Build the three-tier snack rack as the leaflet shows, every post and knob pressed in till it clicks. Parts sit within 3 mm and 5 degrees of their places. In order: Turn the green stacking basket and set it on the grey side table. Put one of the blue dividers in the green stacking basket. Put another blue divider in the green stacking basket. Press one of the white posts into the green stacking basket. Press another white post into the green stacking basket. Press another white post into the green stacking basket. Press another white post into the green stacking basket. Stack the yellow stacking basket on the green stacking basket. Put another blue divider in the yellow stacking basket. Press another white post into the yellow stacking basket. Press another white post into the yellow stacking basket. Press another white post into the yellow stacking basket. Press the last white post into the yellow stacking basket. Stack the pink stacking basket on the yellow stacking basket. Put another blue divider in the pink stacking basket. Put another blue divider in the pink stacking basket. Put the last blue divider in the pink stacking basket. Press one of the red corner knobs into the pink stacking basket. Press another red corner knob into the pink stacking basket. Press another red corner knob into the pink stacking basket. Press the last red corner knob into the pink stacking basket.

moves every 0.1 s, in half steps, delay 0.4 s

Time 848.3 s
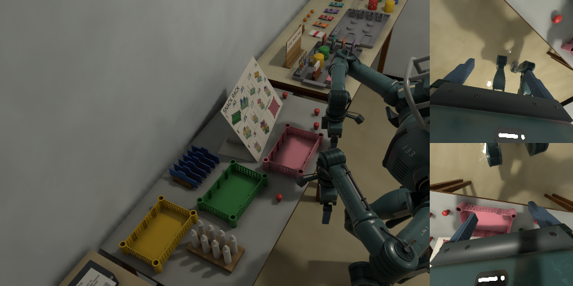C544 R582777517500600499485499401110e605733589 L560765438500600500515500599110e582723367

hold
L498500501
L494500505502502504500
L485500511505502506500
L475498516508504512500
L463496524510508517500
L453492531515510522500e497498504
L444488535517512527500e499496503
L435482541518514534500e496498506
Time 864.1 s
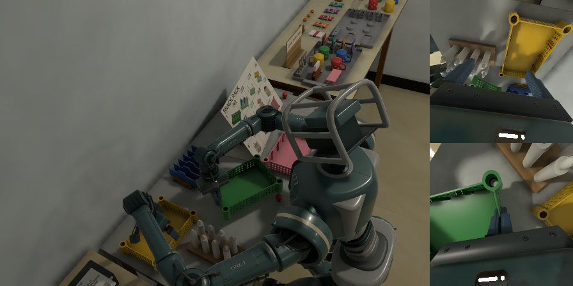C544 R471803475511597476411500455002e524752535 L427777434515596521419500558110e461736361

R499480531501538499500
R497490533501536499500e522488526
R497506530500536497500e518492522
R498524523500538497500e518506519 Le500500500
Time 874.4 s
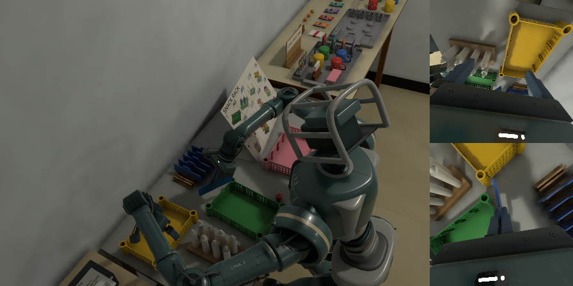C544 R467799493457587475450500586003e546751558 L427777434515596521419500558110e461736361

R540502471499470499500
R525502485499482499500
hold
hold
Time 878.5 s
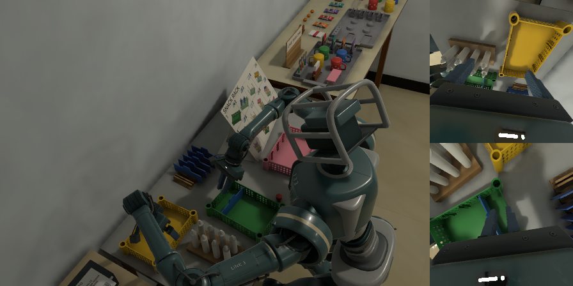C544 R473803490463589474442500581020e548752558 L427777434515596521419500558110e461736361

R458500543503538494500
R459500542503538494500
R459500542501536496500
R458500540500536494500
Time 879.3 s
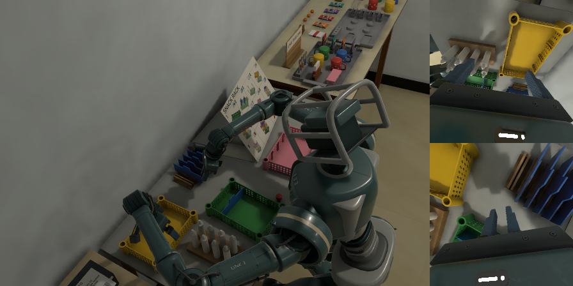C544 R454803509463593498495500600020e539749552 L427777434515596521419500558110e461736361

R459500539500536494500
R461500537497536494500
R459500539497536494500
R462500536498534496500
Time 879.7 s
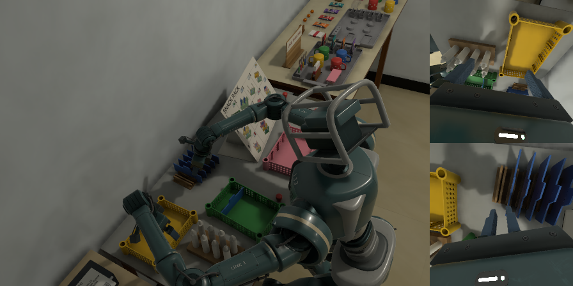C544 R446803518469595507523500597020e533748546 L427777434515596521419500558110e461736361

R469500531500528497500
R482500519499516499500
R495500506500506500500
hold
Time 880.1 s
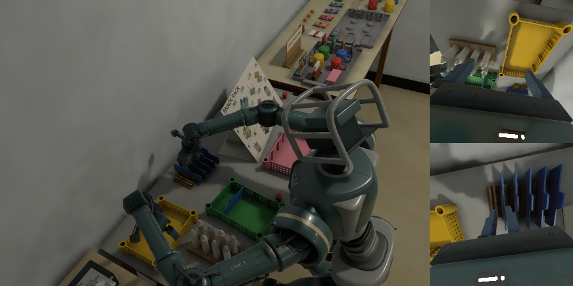C544 R437803526476596513548500587020e525748537 L427777434515596521419500558110e461736361

hold
hold
R500522503
R501542501
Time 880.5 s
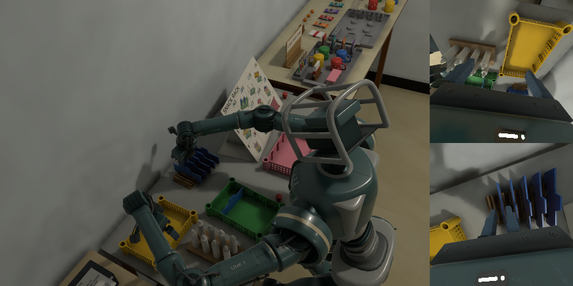C544 R434803530479597515558500582020e521748529 L427777434515596521419500558110e461736361

R500550500
R500544500501502501500
R500536500
R500526500500500500500
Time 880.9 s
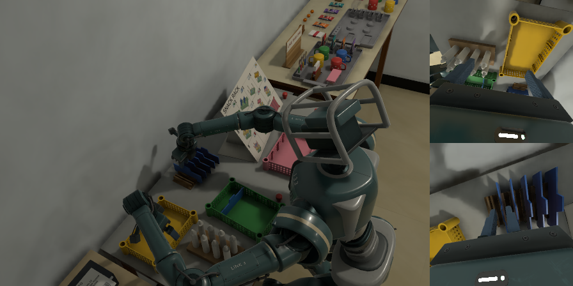C544 R434806530479597515558500582020e521748529 L427777434515596521419500558110e461736361

R500514500
hold
hold
hold
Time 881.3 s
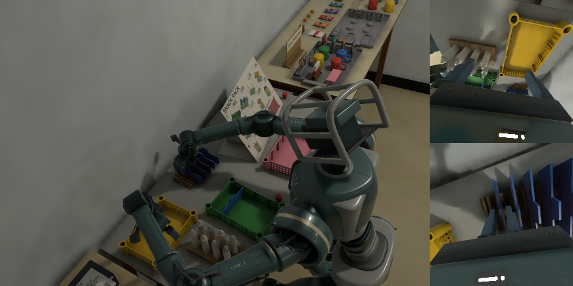C544 R434815530478596516558500581020e521753529 L427777434515596521419500558110e461736361

R500500500500500500480
hold
hold
hold
hold
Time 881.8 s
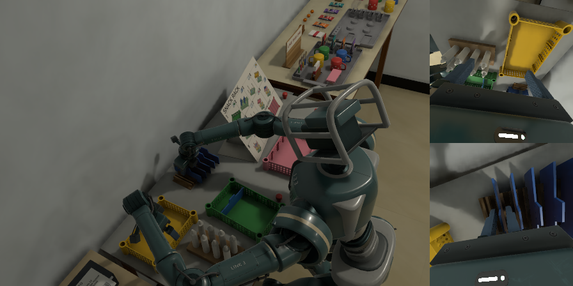C544 R434816530479596516558500582020e521754528 L427777434515596521419500558110e461736361

hold
R500496500
R500470500
R501442499500498500500
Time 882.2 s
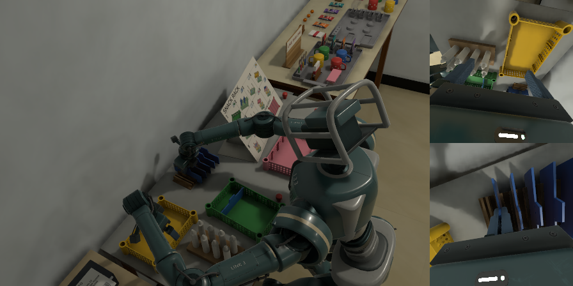C544 R434816530479596516558500582003e521754528 L427777434515596521419500558110e461736361

R512428487500484500500
R528432472500468500500
R546446458500462500500
R558466448499462499500
R565484440500462497500
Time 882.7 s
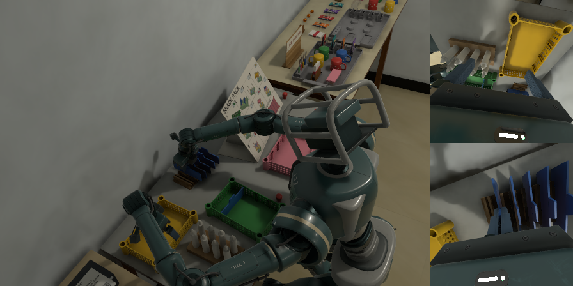C544 R434810530478596516557500582003e521751530 L427777434515596521419500558110e461736361

R567492439500460500500
R568494437500460500500e531492537
R568496437499462499500
R568498437500462497500
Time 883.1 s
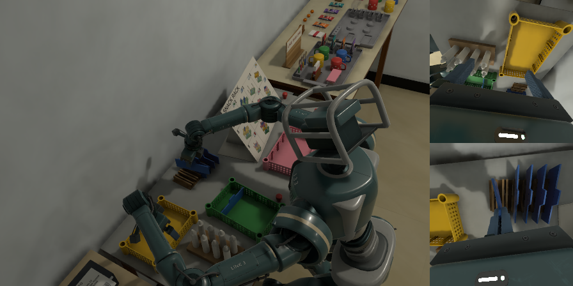C544 R443798521475596510535499594003e528746541 L427777434515596521419500558110e461736361

R568498437500462497500
R568496437499462499500
R567496439499462499500
R568496440500462500500
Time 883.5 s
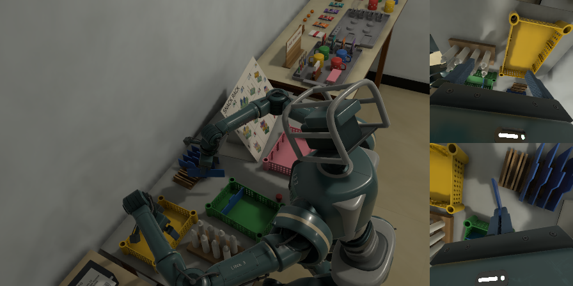C544 R457796508473596502506499600003e535744549 L427776434515596521419500558110e461736361

R567496439500462500500
R567496439499462499500
R568496437500460497500
R568496440501462499500
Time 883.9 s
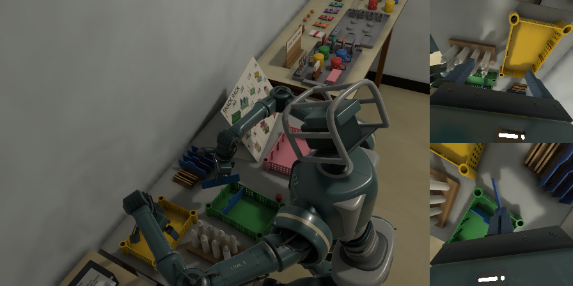C544 R472796494474596495477499597003e539744552 L427777434515596521419500558110e461736361

R567498442500462500500
R567504442499462499500e485500487
R561512445500464497500e482500484
R546522458500470500500
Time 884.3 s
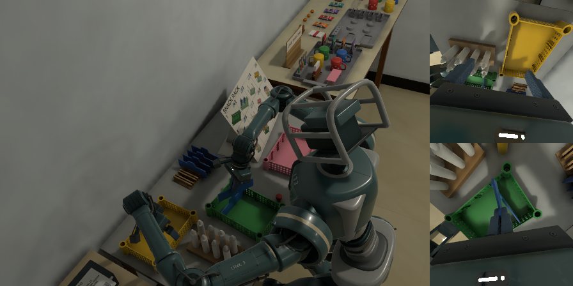C544 R487795480477597487450500587003e539744552 L427777434515596521419500558110e461736361

R529530475500478500500
R514522488499488499500
hold
hold
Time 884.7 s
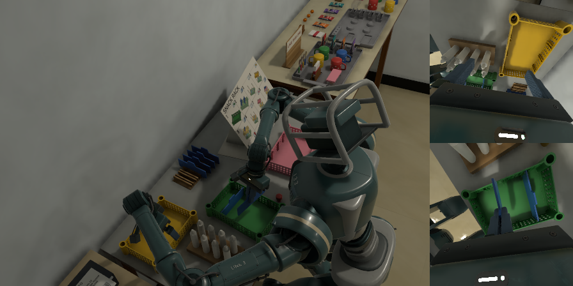C544 R502795467482597482427500569003e535744549 L427777434515596521419500558110e461736361

hold
hold
R500512500
R500528497
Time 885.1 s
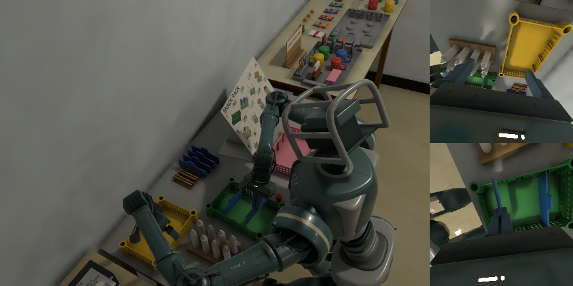C544 R505800464484597479421500561003e534747548 L427777434515596521419500558110e461736361

R500542497
R500544500
R500528500
R500510500
hold
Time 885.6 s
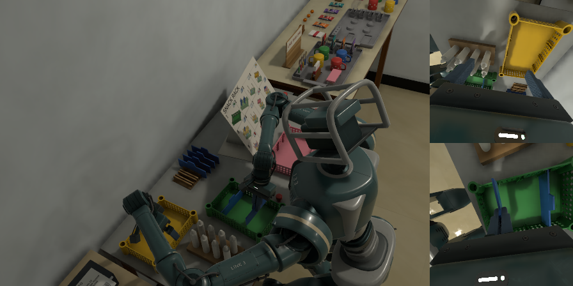C544 R505803464484597479421500561003e534749548 L427777434515596521419500558110e461736361

hold
R500476500
R500462500
R500490500
